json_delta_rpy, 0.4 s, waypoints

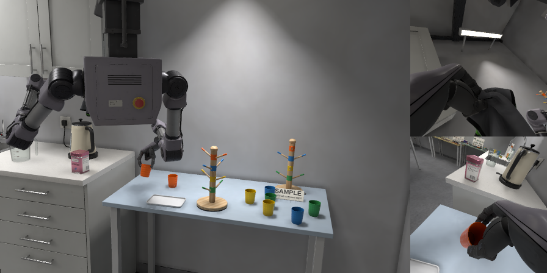R 461 -176 952, -28 14 -95, 63 77 -7, 50, tips 15 14 124, 23 78 125, 5 79 125, -12 43 56, -28 40 51. L 481 128 1385, 13 -89 -44, -6 44 -90, 3, tips 18 -30 125, 21 -51 126, 5 -46 125, -12 -43 56, -28 -40 51. Base. Camera -1490 171 1568, 92 -33 -22, -33 -94 3

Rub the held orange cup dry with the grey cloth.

{"right": {"position": {"x": -11.3, "y": 12.8, "z": 39.1}, "rotation": {"roll": 7.3, "pitch": 16.8, "yaw": -20.5}, "grip": 0.37, "thumb": {"thumb_x": 2.7, "thumb_y": 27.2, "thumb_z": -5.1}, "index": {"index_x": -0.9, "index_y": -13.3, "index_z": -2.0}, "middle": {"middle_x": 0.0, "middle_y": -14.3, "middle_z": -3.3}, "ring": {"ring_x": 0.1, "ring_y": 0.0, "ring_z": -0.1}, "little": {"little_x": 0.2, "little_y": 0.2, "little_z": -0.2}}, "left": {"position": {"x": 0.0, "y": 0.1, "z": 0.1}, "rotation": {"roll": 0.0, "pitch": -0.1, "yaw": -0.1}, "grip": 0.00, "thumb": {"thumb_x": -0.5, "thumb_y": -23.8, "thumb_z": -7.9}, "index": {"index_x": -0.9, "index_y": 14.3, "index_z": -5.9}, "middle": {"middle_x": 0.0, "middle_y": 8.4, "middle_z": -5.4}, "ring": {"ring_x": 0.1, "ring_y": 0.3, "ring_z": 0.2}, "little": {"little_x": 0.4, "little_y": 0.6, "little_z": 0.4}}, "base": {"forward": 0.0, "left": -0.1, "turn_left": 0.0}}
